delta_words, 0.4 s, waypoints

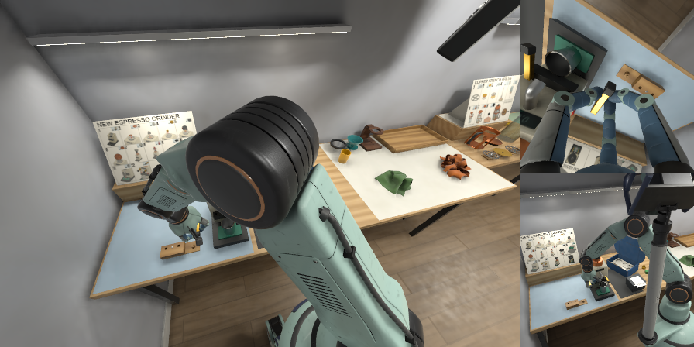R -231 593 287, 3 98 18, -97 7 -21, 5, tips 0 -15 146, 6 6 144, -4 7 144. Base. Camera 1557, 0 72 69, 100 0 0

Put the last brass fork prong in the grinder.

R right 48 down 8 away 44 tipnear 1 open 2t500520489i482487486m518485485 B500500500
